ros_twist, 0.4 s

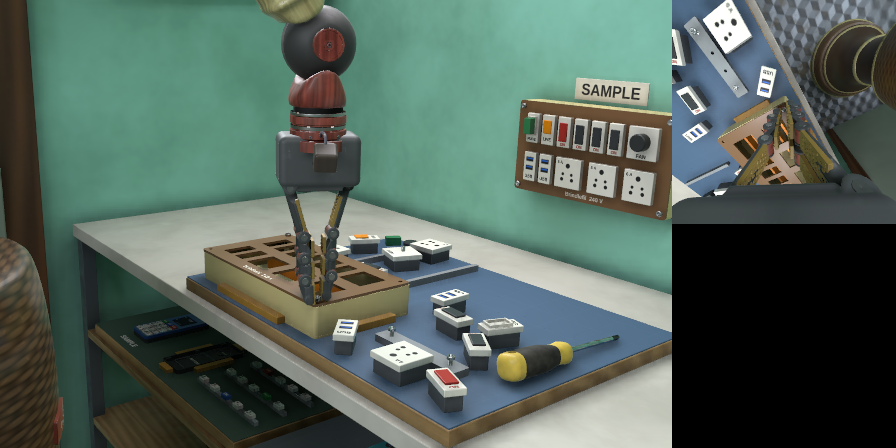R 496 31 83, 1 1 -100, -100 8 -1, 7. Camera 304 -818 380, 24 94 -25, 97 -24 2

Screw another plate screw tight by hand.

twist: {linear: {x: 0.011, y: -0.009, z: 0.000}, angular: {x: 0.00, y: 0.00, z: -2.21}}
gripper: {position: 0.005}
